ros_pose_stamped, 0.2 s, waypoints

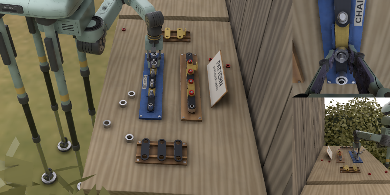R 515 74 43, 0 0 -100, -99 -15 0, 31. Base. Camera 777 -1319 1125, -16 71 -68, 98 21 -1
pose: {position: {x: 0.5146, y: 0.0743, z: 0.0433}, orientation: {x: -0.758, y: 0.652, z: -0.001, w: 0.001}}
gripper: {position: 0.0308}
base: {forward: 0.0000, left: 0.0000, turn_left: 0.000}

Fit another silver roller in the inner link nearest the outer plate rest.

gripper: {position: 0.0430}
base: {forward: 0.0000, left: -0.0001, turn_left: 0.000}
